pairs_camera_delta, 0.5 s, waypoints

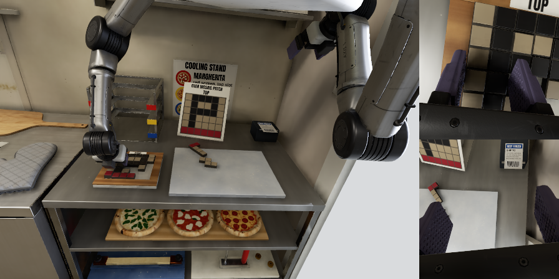R 308 -281 679, -22 23 95, 97 -8 25, 94. L -343 76 784, -12 38 92, 99 4 11, 49. Base. Camera 516, 9 -88 -47

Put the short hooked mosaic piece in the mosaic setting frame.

R: position x=-1 y=+0 z=+0 | L: position x=-1 y=+5 z=+3 rotation rx=-0.1 ry=+0.0 rz=+0.0 grip=+15 | base forward=+0 left=+0 turn_left=+0.0
